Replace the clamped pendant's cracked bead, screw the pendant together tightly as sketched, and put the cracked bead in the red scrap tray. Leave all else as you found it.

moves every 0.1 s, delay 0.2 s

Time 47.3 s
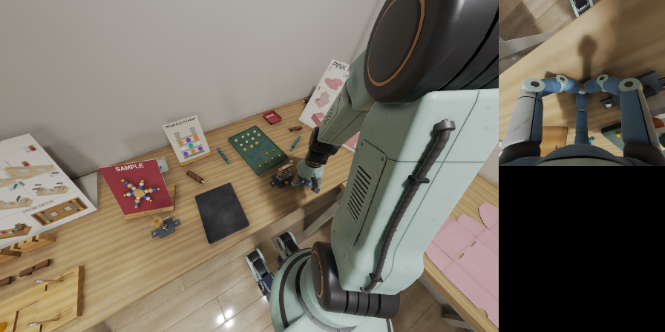C555 R554650337500600500415500553007t500489631i511506632m490506631e542512294 E472555

Rt500502499i497498498m503498498
Rt500499500i501500500m499500500
Rt500497500i503502500m497502500
Rt500496500i503502500m497502500
hold
Ri502501500m498501500
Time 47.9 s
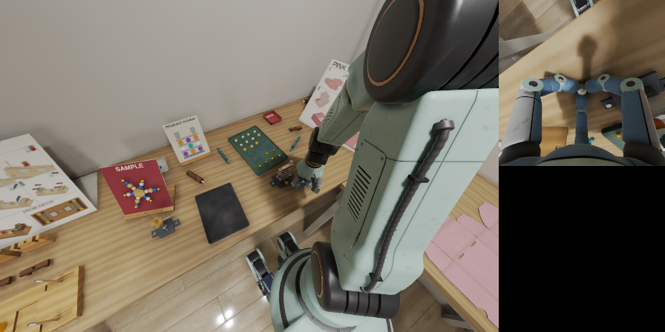C555 R554651337500600500415500553012t500486631i512507632m488507631e542512294 E472555

hold
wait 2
R500496500
R500491500
R500489500t500499500
R500487500t500499501i501500501m499501501
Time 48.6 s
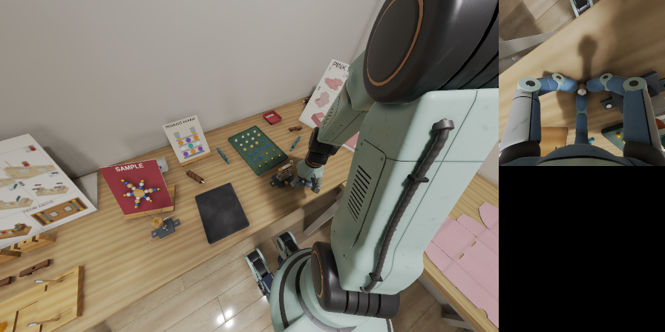C555 R554650336500600500415500553017t500484631i515508632m485508632e542512292 E472555

R500482500t500498501
R500476500
R500468500
R500462500
R500463501
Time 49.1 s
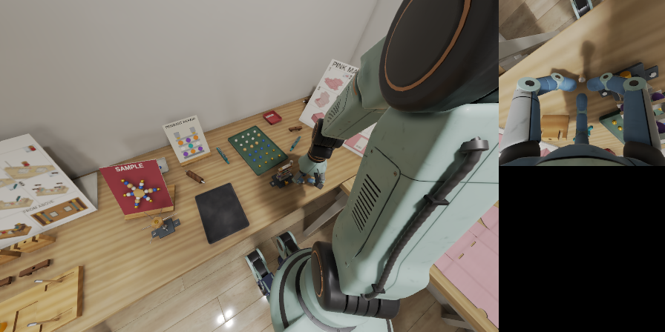C555 R554639337500600500415500553019t500482632i515508632m485509632e541508282 E472555

R499467501t500501500i499500500m501500500
R497474502
R495481502499501500500
R495488503500510500500
R495493502500522500500
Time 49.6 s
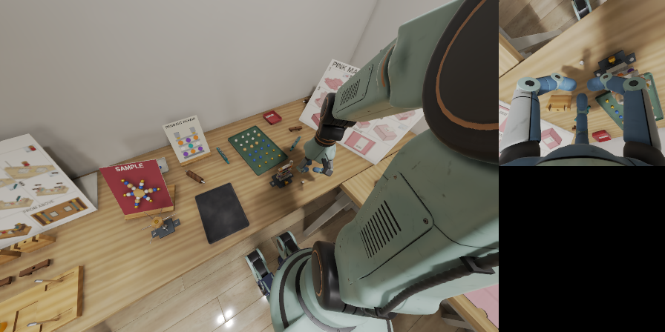C555 R553622337500600500415500553018t500483632i515508632m485509632e539505269 E472555

R495496502500534500500
R496496502500541500500
R496497502501544500500
R495497502501545500500
R494498502500545501500
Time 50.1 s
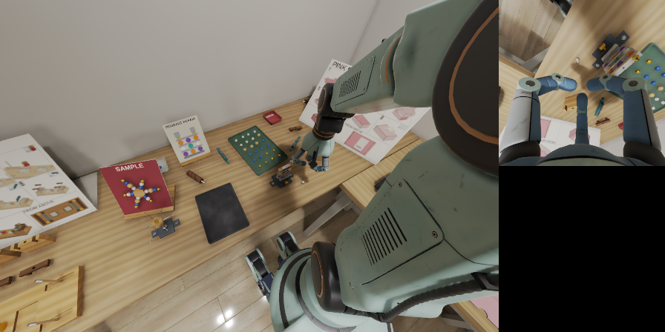C555 R550618338501600500448501586018t500483632i514508632m486509632e539505268 E472555

R494499502500545501500
R495499502500545500500
R495499502501545500500
R494499502501546500500
R494499502500546500500
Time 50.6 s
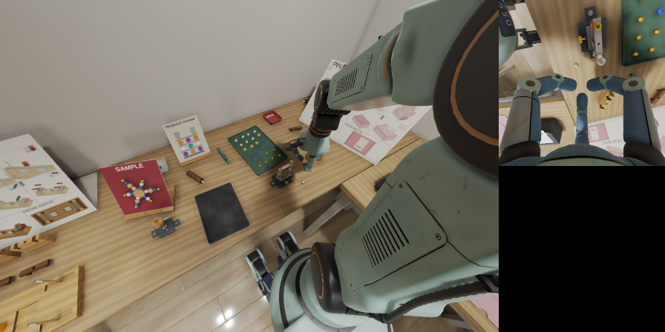C555 R547617339500600500537500593018t500483632i514508632m486509632e539505268 E472555

R495500502500545500500
R495500503501546500500
R494500502501546500500
R494500502500545500500
R495500502500545500500
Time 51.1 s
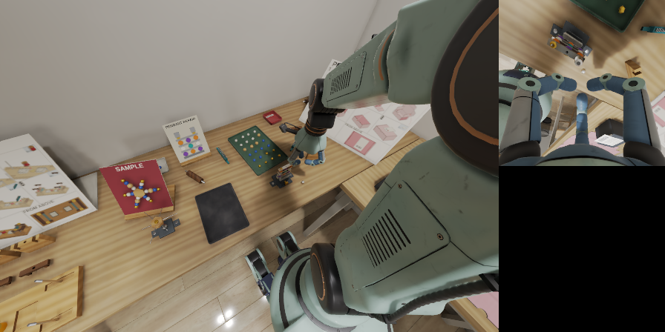C555 R544617340500600500595500533018t500483632i514508632m486509632e539505269 E472555

R495500502501546500500
R494500502501546500500
R494500502500545500500
R494501502500545500500
R495501503501546500500
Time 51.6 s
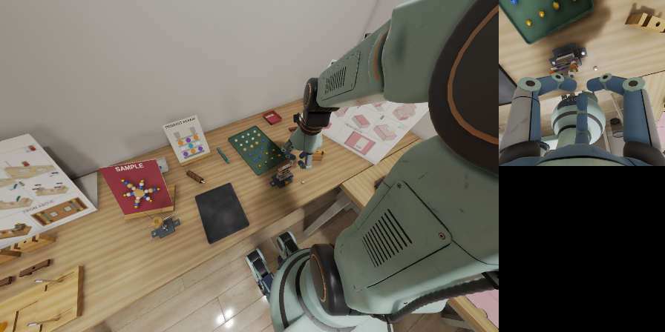C555 R541617341500600500591500459018t500483632i514508632m486509632e539505269 E472555

R495500502501546500500
R494501502500542500500
R495506502500527500500
R497510502500511500500
R498511500
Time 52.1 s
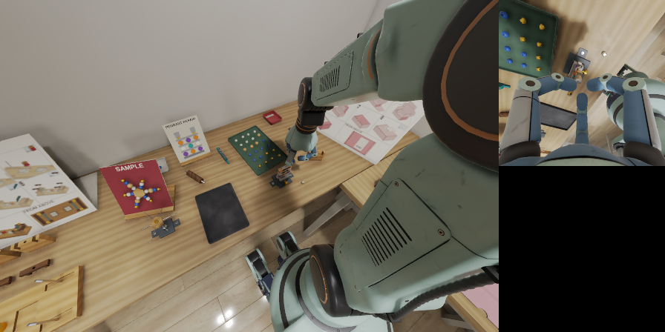C555 R538618343500600500526500403018t500483632i514508632m486509632e539505272 E472555

R499510500
R500509500
R500508500t500505500i496498500m504497500
hold
Ri496498500
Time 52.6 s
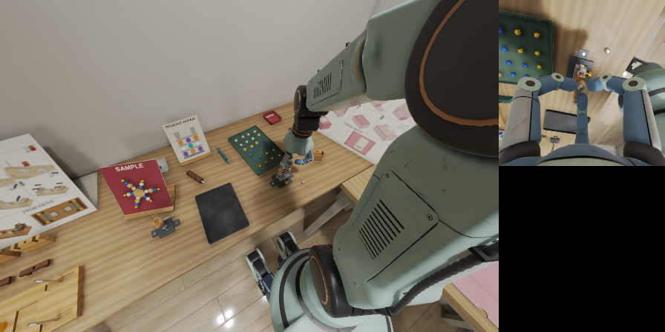C555 R537623343500600500522499402017t500483632i514508632m486509632e539506275 E472555

Rt500499500i496497500m504498500
Ri496497500m499500500
Rt500503498i496498497m505497497
Rt500508496i492495493m509495493
Rt500508496m510495493
hold
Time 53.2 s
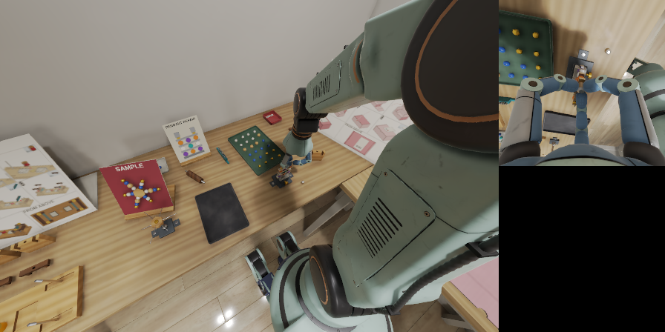C555 R537624343500600500522500402008t500487632i509505632m489506632e539506275 E472555

Ri492495494
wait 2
R500500500500477501500
R500500500500454501500
R500500500500445500500i492495493m509495493
R500500500500445500500t500507495i490494492m511494492
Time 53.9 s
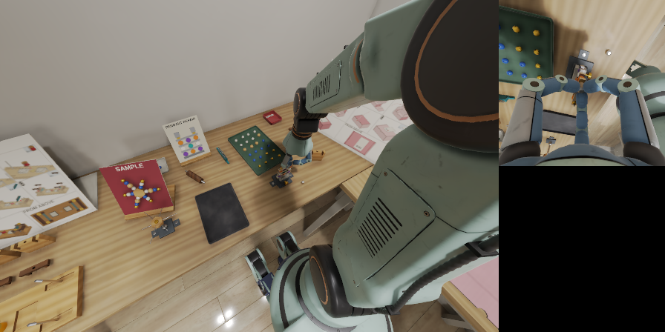C555 R537624343500600500544500410007t500488632i509506632m490506632e539506275 E472555

R500500500500444500500t500509494i489494491m512493491
R500500499500443500500
R500500499500444500500
R500500499499444500500
R500500499499444500500
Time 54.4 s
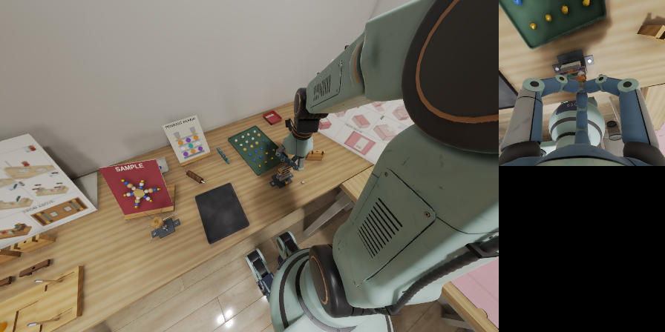C555 R537624343500600500600500492007t500488632i510506632m490506632e539506275 E472555

R500501499499444500500
R500501499500444500500
R500500499500444500500
R501500499499444500500
R501501499499443500500
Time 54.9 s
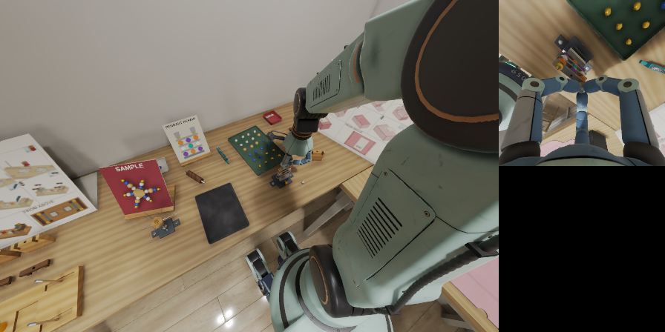C555 R537624343500600500565500576007t500488632i510506632m490506632e539506275 E472555

R501501499499443500500
R501500499500444500500
R501501499500444500500
R501501499500444500500
R501501500499444499500
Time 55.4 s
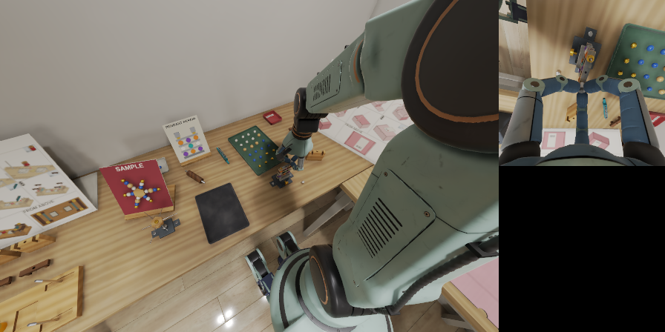C555 R537624343500600500457499590007t500488632i510506632m490506632e539506275 E472555

R501501500499445499500i489492491m513493490
R501501500500444500500
R501501500500444500500
R501501500500443500500
R501501500499444500500
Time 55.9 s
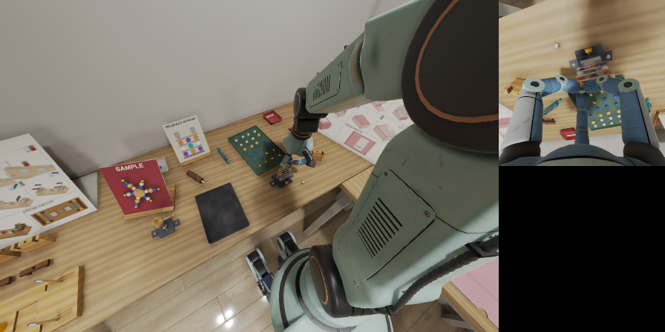C555 R537624343500600500400500509007t500488632i510506632m490506632e539506275 E472555

R501501500500444500500
R501501500500444500500
R501501500500444499500
R500501500500447499500t500507495i491494494m510495493
R500501500500466500500t500502498i497498498m504498498
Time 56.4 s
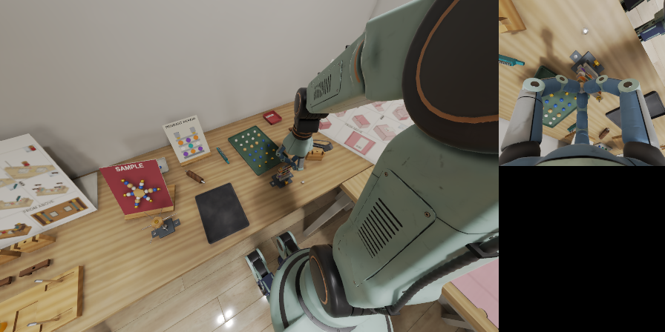C555 R537624343500600500442500418007t500488632i510506632m490506632e539506275 E472555

R501501500500491500500t500499500i501501500m499500500
R500500500500521500500t500497500i503502500m497501500
R500499500500545500500m498501500
R500498500500554500500
R500498500501556500500
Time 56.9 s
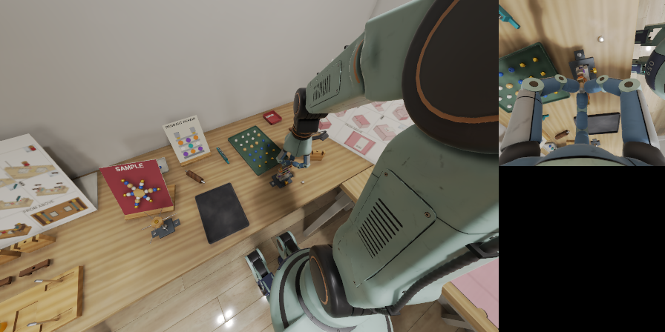C555 R537624343500600500466500406010t500487632i511507632m488507633e539506275 E472555

R500499500501556500500
R500500500500556500500
R500500500500556500500i501500500m499500500
R500500500500556500500
R500500500501556500500t500499501
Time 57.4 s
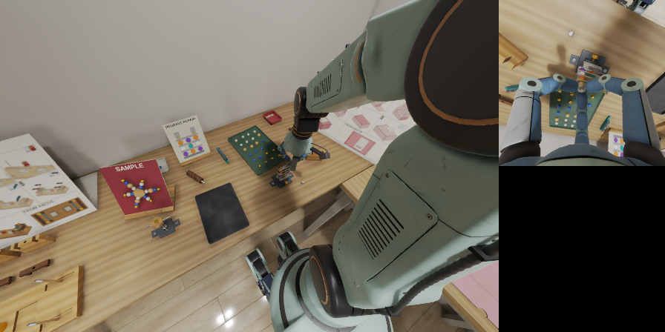C555 R537623343500600500400500491013t500485632i512508632m487507633e539506275 E472555

R500500500501557500500
R500500500500557500500
R500500500500556501500
R500500500501555500500
R500500500501557500500
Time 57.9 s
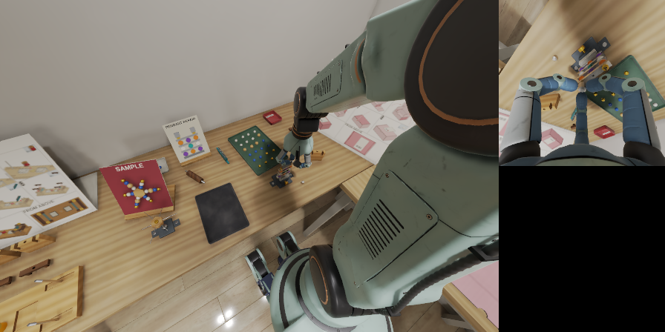C555 R537623343500600500442500582015t500484633i513508632m487507633e539506275 E472555

R500500500500557500500
R500500500500556500500
R500500500500556500500
R500500500501556500500
R500500500501556500500
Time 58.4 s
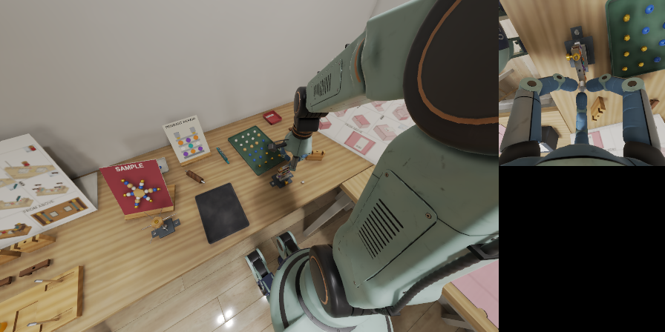C555 R537623343500600500542500591015t500484633i513508632m487507633e539506275 E472555

R500500500501556500500
R500500500500556500500
R500500500500556500500
R500500500501556500500
R500500500501555500500
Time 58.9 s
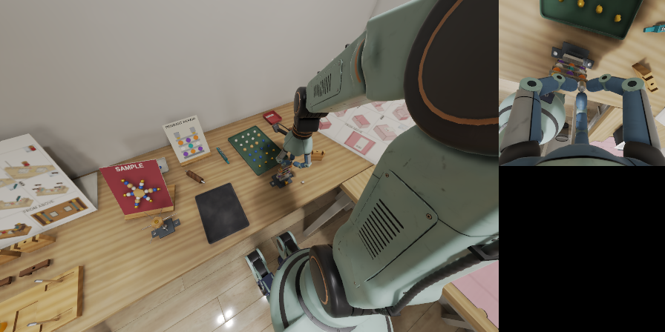C555 R537623343500600500600500509015t500484633i513508632m487507633e539506275 E472555

R500500500500555500500
R500500500500557500500
R500500500501556500500
R500500500501552500500t500505500i496497501m505498500
R500500500500532500500
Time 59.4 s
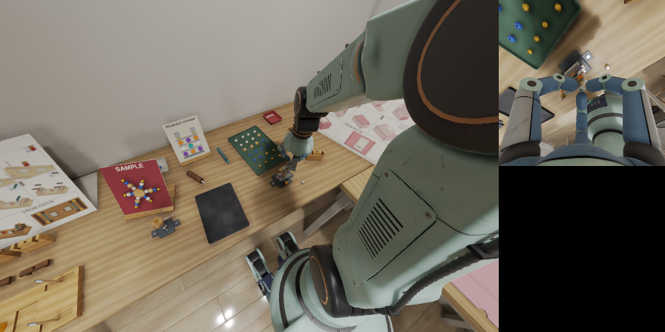C555 R537623343500600500557500418015t500484633i513508632m487507633e539506274 E472555

R500500500500513500500t500505500i496497500m505498500
Rt500499499i495497499m500500499
Rt500502498i496498497m504497497
Rt500507495i492495493m509494493
Rt500508495i491495492m510494492
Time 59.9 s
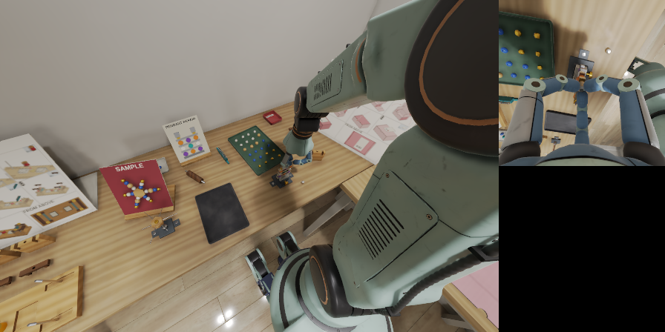C555 R537623343500600500521500402009t500487633i510505634m489507633e539506274 E472555

R500500500500496500500m510494493
R500500500500476500500
R500500500499456500500
R500500500499446500500t500508495i491495493m510493492
R500500500500444500500t500509494i490494492m511493491
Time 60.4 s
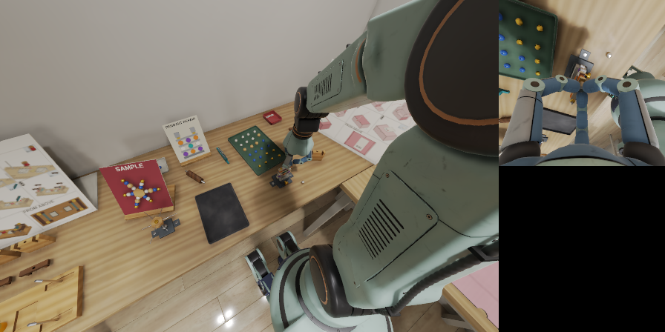C555 R537623343500600500552500415007t500488632i509505632m490506633e539506275 E472555

R500500499500444500500t500510494i488494491m513492490
R500500499500444500500t500510493i488493490m513491489
R500500499500444500500
R500500499500444500500
R500500499499444500500
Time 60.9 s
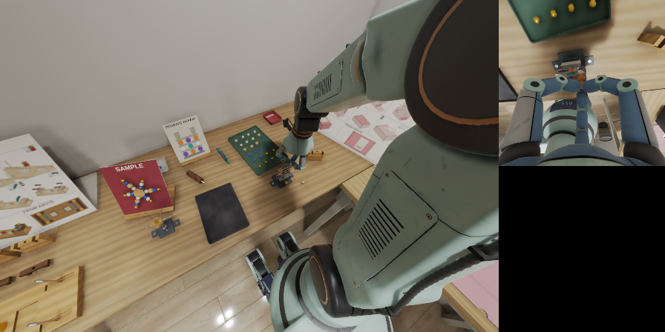C555 R537623343500600500600500502007t500488633i509505632m490506633e539506274 E472555

R500500499499444500500
R500500499499443500500
R500500499500444500500
R501500499500445500500
R501500499500444500500
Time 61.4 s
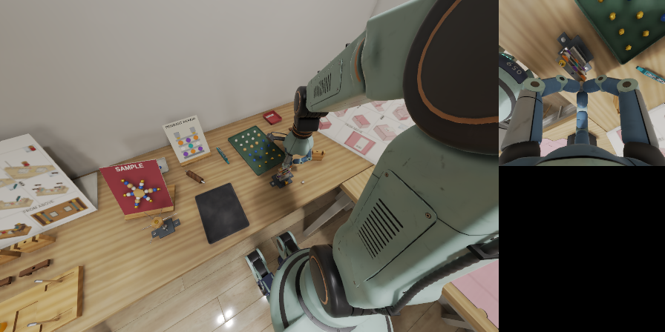C555 R537623343500600500548500588007t500488633i509505632m490506633e539506275 E472555

R501500499499444500500
R501500499499444500500
R501500499500444500500
R501500499500444500500
R501500499500444499500
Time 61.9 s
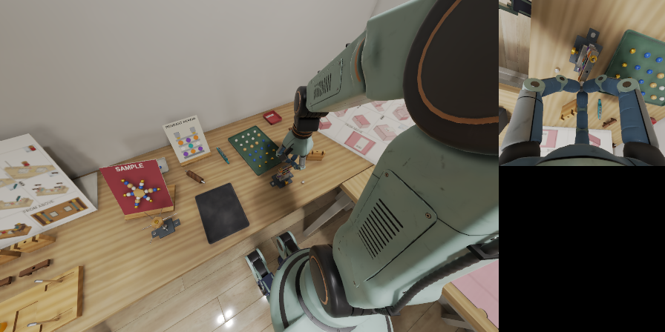C555 R537623343500600500448500585007t500488633i509505632m490506633e539506274 E472555

R501500499500444499500
R501500500499444500500
R501500500499444500500
R501500500500444500500
R501500500500444500500
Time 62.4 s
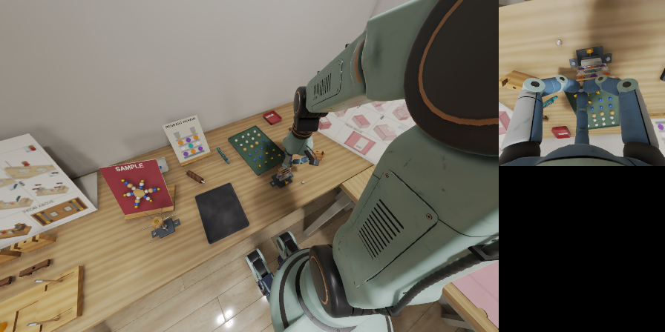C555 R537623343500600500400500508007t500488633i509505632m490506633e539506275 E472555

R501500500499444500500i488494490m513489488
R501500500499444500500
R501500500500444500500
R501500500500447500500t500508495i491495493m510492492
R500500500500468500500t500503499i497498498m504497498
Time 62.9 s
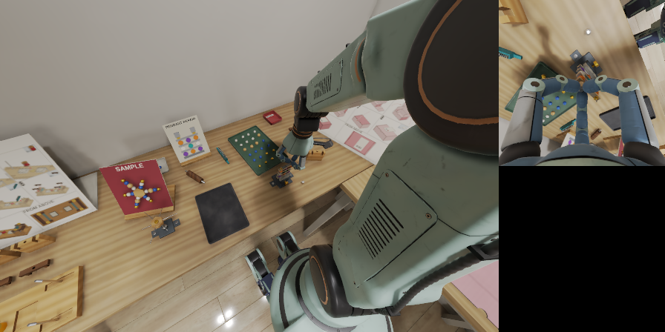C555 R537623343500600500453500412007t500488633i509505632m490506633e539506274 E472555

R500501500500491500500t500499500i501500500m500501500
R500501500500521500500t500497500i503502500m497502500
R500501500500544500500t500496500i503502500
R500500500501554500500
R500500500501557500500t500499500i502501500
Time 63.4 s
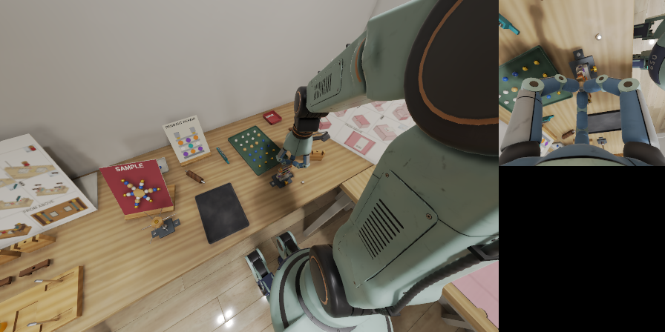C555 R537623343500600500458500409011t500486633i511506632m488507633e539506275 E472555

R500500500500556500500
R500500500500556500500
R500500500500556500500
R500500500500556500500
R500500500500557500500
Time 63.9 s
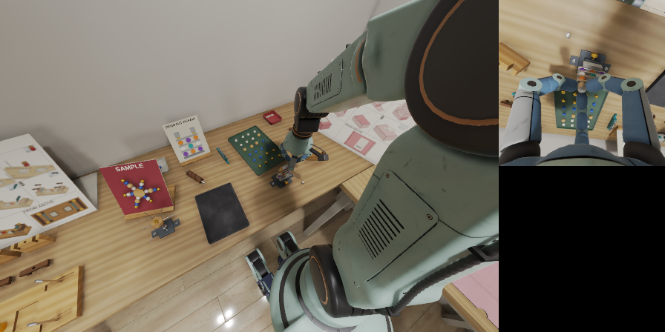C555 R537623343500600500400500501015t500484633i513508633m487508633e539506274 E472555

R500500500500556500500
R500500500501556500500
R500500500501556500500
R500500500500556500500
R500500500500555500500
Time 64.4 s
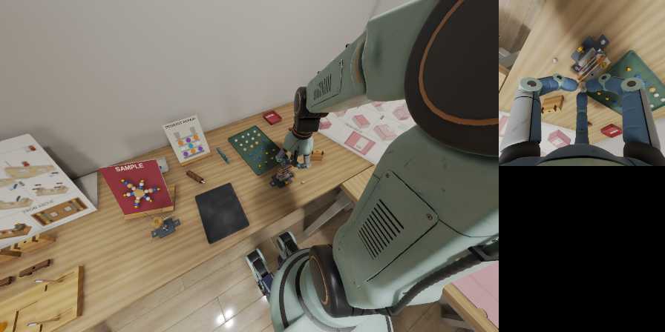C555 R537623343500600500452500588015t500484633i513508633m487508633e539506274 E472555

R500500500501556500500
R500500500501556500500
R500500500500556500500
R500500500500556501500
R500500500501556500500
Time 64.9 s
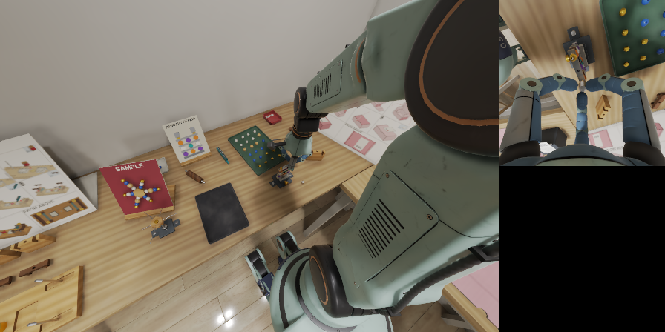C555 R537623343500600500551500586015t500484633i513508633m487508633e539506275 E472555

R500500500501556500500
R500500500500555500500
R500500500500555500500
R500500500501556500500
R500500500501557500500
